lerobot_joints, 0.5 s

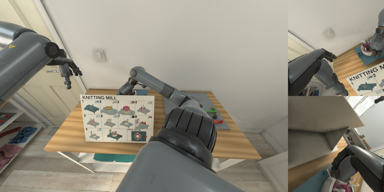R joints -7 58 18 109 88 -81 -55, 473 -438 931, 11 -7 -99, 50 87 -1, 16, tips 17 28 123, 24 58 126, 6 63 124, -14 42 56. L joints 94 8 -52 64 68 -74 23, 603 -232 1165, 0 1 -100, -65 76 0, 96, tips 17 13 122, 29 -106 123, 6 -107 125, -18 -107 121. Torso joints 660. Base. Head -58 42. Camera 94 -71 1422, 39 -63 -67, -85 -53 0
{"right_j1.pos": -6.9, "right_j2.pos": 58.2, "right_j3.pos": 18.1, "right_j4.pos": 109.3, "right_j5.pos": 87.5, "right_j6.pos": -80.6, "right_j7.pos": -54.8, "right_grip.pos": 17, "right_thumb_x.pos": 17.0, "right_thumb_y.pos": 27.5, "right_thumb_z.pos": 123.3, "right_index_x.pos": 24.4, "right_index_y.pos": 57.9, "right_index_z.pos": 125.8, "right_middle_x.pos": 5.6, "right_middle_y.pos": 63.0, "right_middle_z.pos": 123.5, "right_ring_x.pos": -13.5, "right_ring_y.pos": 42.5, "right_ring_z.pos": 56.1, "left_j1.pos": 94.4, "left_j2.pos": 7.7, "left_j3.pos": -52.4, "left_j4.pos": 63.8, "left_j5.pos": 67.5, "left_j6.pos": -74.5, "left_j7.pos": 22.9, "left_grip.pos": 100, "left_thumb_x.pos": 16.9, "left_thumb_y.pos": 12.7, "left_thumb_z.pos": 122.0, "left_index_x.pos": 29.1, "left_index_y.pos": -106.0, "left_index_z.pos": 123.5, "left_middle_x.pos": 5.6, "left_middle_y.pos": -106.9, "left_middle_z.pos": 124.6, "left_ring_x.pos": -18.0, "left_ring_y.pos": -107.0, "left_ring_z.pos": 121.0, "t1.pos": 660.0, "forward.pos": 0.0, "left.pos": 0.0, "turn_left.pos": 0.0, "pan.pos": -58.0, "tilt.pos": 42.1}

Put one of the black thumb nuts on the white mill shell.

{"right_j1.pos": -6.9, "right_j2.pos": 58.4, "right_j3.pos": 18.5, "right_j4.pos": 109.3, "right_j5.pos": 88.0, "right_j6.pos": -81.1, "right_j7.pos": -54.5, "right_grip.pos": 2, "right_thumb_x.pos": 18.0, "right_thumb_y.pos": 36.5, "right_thumb_z.pos": 121.4, "right_index_x.pos": 23.4, "right_index_y.pos": 50.8, "right_index_z.pos": 123.5, "right_middle_x.pos": 5.6, "right_middle_y.pos": 60.0, "right_middle_z.pos": 122.5, "right_ring_x.pos": -13.4, "right_ring_y.pos": 42.5, "right_ring_z.pos": 56.0, "left_j1.pos": 94.4, "left_j2.pos": 7.7, "left_j3.pos": -52.4, "left_j4.pos": 63.8, "left_j5.pos": 67.5, "left_j6.pos": -74.5, "left_j7.pos": 22.9, "left_grip.pos": 100, "left_thumb_x.pos": 16.9, "left_thumb_y.pos": 12.7, "left_thumb_z.pos": 122.0, "left_index_x.pos": 29.1, "left_index_y.pos": -106.0, "left_index_z.pos": 123.5, "left_middle_x.pos": 5.6, "left_middle_y.pos": -106.9, "left_middle_z.pos": 124.6, "left_ring_x.pos": -18.0, "left_ring_y.pos": -107.0, "left_ring_z.pos": 121.0, "t1.pos": 660.0, "forward.pos": 0.0, "left.pos": 0.0, "turn_left.pos": 0.0, "pan.pos": -58.0, "tilt.pos": 42.1}
